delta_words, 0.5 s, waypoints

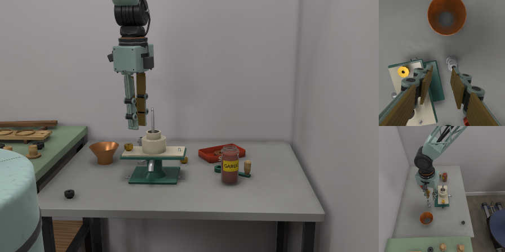R -173 351 1322, 0 100 -1, 39 0 92, 39. Base. Camera 512, 0 27 96, 100 1 0

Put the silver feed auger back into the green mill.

R right 6 down 14 away 26 ccw 17 B500500500
